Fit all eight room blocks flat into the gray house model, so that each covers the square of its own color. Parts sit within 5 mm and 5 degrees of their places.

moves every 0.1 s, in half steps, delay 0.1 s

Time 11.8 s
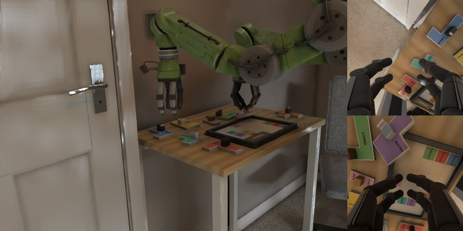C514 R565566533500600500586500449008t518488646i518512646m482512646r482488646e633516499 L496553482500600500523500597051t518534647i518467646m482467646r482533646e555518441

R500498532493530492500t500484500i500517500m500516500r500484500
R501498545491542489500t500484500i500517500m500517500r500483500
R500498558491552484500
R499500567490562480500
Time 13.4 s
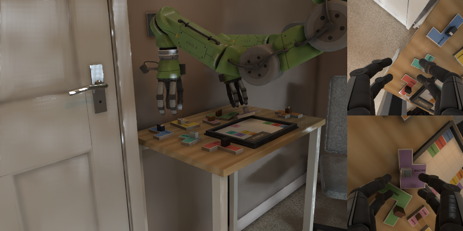C514 R565570562523594476503475403052t518466647i518534646m482534647r482466647e609504528 L496553482500600500523500597051t518534647i518467646m482467646r482533646e556518441

R505512496t500502500i500499500m500499500r500501500
R510524492t500507500i500493500m500493500r500507500
R511530489t500512500i500488500m500488500r500512500
R509526490501500502500t500513500i500488500m500488500r500512500
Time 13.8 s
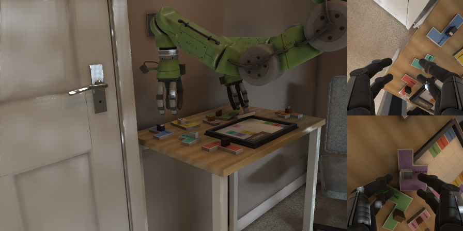C514 R565573562523594476503475403044t518471647i518530647m482530647r482470647e610505527 L496553482500600500523500597051t518534647i518467646m482467646r482533646e556518441

R508518493t500513500i500488500m500488500r500512500
R507512495t500512500i500488500m500488500r500512500
Rt500501500i500495500m500493500r500507500
Rt500513493i500480491m500484492r500516492
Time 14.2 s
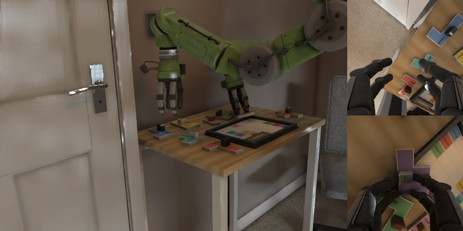C514 R566577561522595477503475403022t518483648i518521648m482516647r482484647e611508526 L496553482500600500523500597051t518534647i518467646m482467646r482533646e556518441

Rt500526485i500462478m500469480r500531480
R504500498t500536477i500453466m500462470r500538470
Rt500535479i500454468m500469477r500531477
Rt500535479i500452467m500468478r500531478
R502494499m500469478
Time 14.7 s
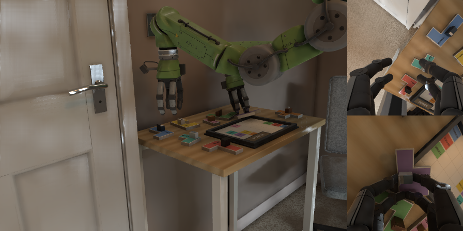C514 R567577560522595476503475403019t518484646i518519646m482505640r482495640e612509526 L496553482500600500523500597051t518534647i518467646m482467646r482533646e556518441

R502480499
R500464496501498502500
R498450484499486507500
R495446467496470510500
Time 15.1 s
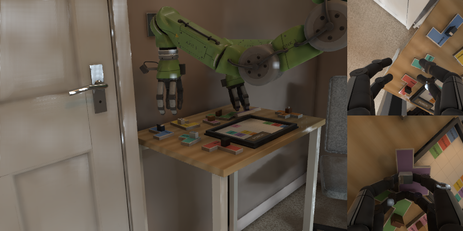C514 R566574560522595477504475403019t518484646i518519646m482504641r482495641e612508525 L496553482500600500523500597051t518534647i518467646m482467646r482533646e556518441

R492460447495452515500
R487478432495436519500
R486492424493428520500
R484496424493428520500
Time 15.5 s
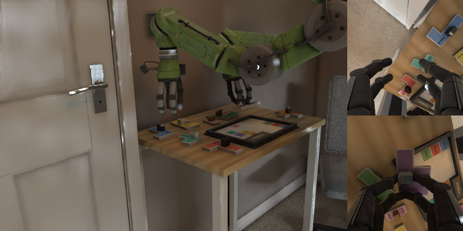C514 R564566551518596481536475410019t518484646i518519646m482504641r482495641e616507518 L496553482500600500523500597051t518534647i518467646m482467646r482533646e556518441

R484500424495428519500
R485498426497428519500
R485498426497426519500
R485498426496428517500
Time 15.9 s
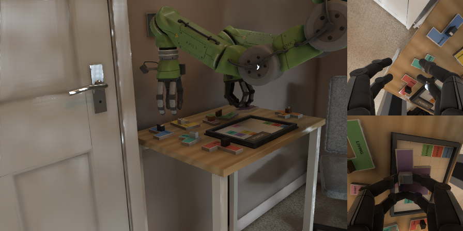C514 R560566536514598486579481442019t518484646i518519646m482504641r482495641e620509508 L496553482501600500523500597051t518534647i518467646m482467646r482533646e555518441

R484498424498428516500
R484498424500426515500
R485500426502426514500
R485500426503426512500
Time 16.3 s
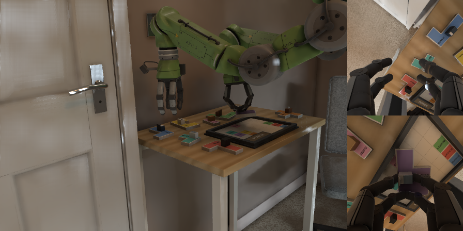C514 R557566520508599491599491490019t518484646i518519646m482504641r482495641e624511500 L496553482500600500523500597051t518534647i518467646m482467646r482533646e555518441

R485500426503428512500
R485498426503428512500
R489500435504436509500
R490502448505448507500
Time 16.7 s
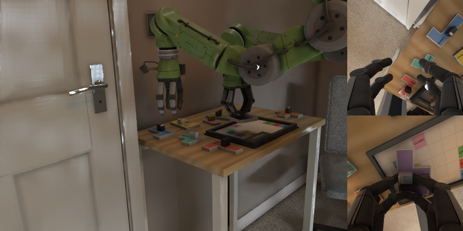C514 R553566505503600497591498541019t518484646i518519646m482504641r482495641e626512494 L496553482500600500523500597051t518534647i518467646m482467646r482533646e555518441

R494506464502462506500
R497508476502476504500
R499506487501488502500
hold
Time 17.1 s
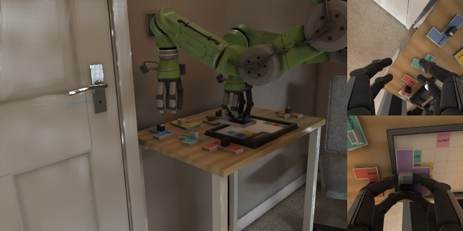C514 R551567497500600500575500566019t518484646i518519646m482504641r482495641e627512491 L496553482500600500523500597051t518534647i518467646m482467646r482533646e555518441

hold
hold
hold
R503508501
R503518501
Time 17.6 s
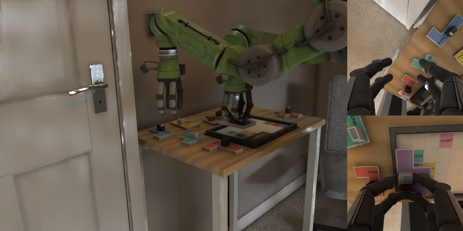C514 R550568497500600500574500567019t518484646i518519646m482504641r482495641e627512490 L496553482500600500523500597051t518534647i518467646m482467646r482533646e555518441

R504526500
R504528498
R502526499
R502524499
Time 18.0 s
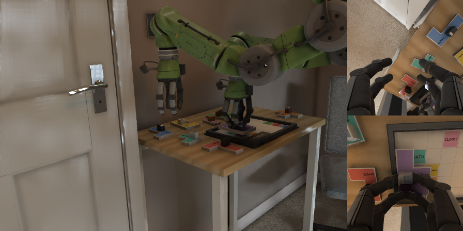C514 R551573497500600500574500567019t518484646i518519646m482504641r482495641e627514490 L496553482500600500523500597051t518534647i518467646m482467646r482533646e555518441

R503518497
R504514494
R502510495
R503510497
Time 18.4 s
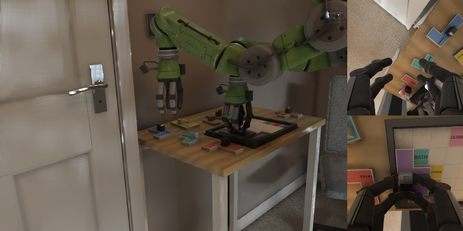C514 R551577496500600500574500567019t518484646i518519646m482504641r482495641e627516490 L496553482500600500523500597051t518534647i518467646m482467646r482533646e555518441

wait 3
Rt500519492i500472487m500483491r500518491
R503498501t500501500i500499500m500499500r500501500
Rt500499500i500501500m500501500r500499500
Rt500499499i500501500m500501499
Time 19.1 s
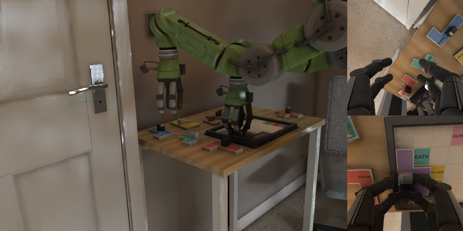C514 R551578496500600500574500567022t518483647i518520647m482506642r482494642e628516490 L496553482500600500523500597051t518534647i518467646m482467646r482533646e555518441

R502498499t500499499i500501499m500501499r500499499
Rt500498500i500501500m500501500r500498500
Rt500491500i500508500m500513503r500487503
R502496499t500486500i500513500m500521504r500479504
R502482499t500488500i500511500m500522504r500479504
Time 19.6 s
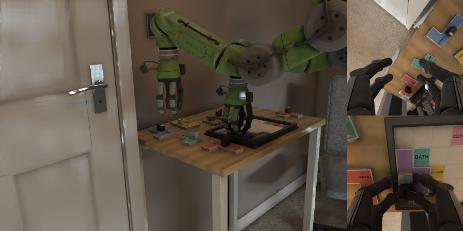C514 R550578496500600500574500567030t518478646i518524647m482510642r482489642e628516490 L496553482500600500523500597051t518534647i518467646m482467646r482533646e555518441

R503464503i500506500m500515502r500485502
R502448521500498500500m500508501r500492501
R500444543500496500500m500504501e491468515
R497456579500492500500
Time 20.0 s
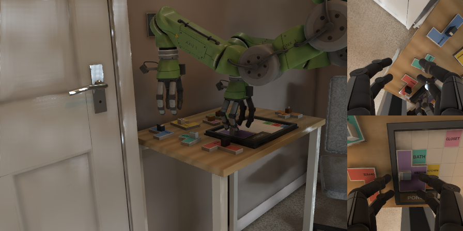C514 R550572497500600500574500567051t518466646i518534647m482531646r482468646e627514491 L496553482500600500523500597051t518534647i518467646m482467646r482533646e555518441

R496476607500488500500
R498492622500486500500m500501500r500499500
R497496624500486500500
R497498624502486499500
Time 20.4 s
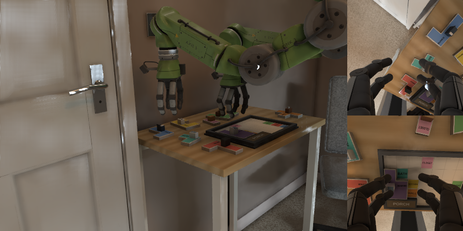C514 R550566517500600499569501573052t518466646i518534647m482533647r482467646e624509497 L496553482500600500523500597051t518534647i518467646m482467646r482533646e555517441

R494498623502488499500
R494500623503488501500
R495502621501488502500
R498510607501488502500
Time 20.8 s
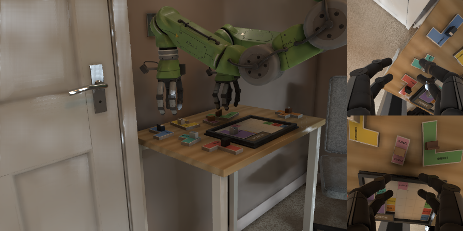C514 R548566542501600499562500579052t518466646i518534647m482534647r482466646e617505508 L496553482500600500523500597051t518534647i518467646m482467646r482533646e556517441

R498516585503490501500
R500524552503494501500
R500524526
R502518506
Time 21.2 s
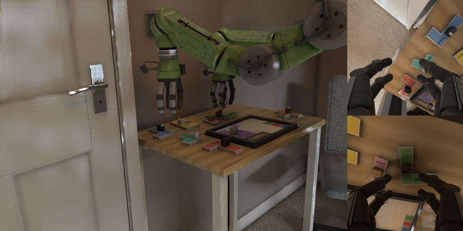C514 R547569561501600499556500583052t518466646i518534647m482534647r482466646e611502518 L496553482500600500523500597051t518534647i518467646m482467646r482533646e556517441

hold
hold
hold
R502512499t500502500i500497500m500497500r500502500
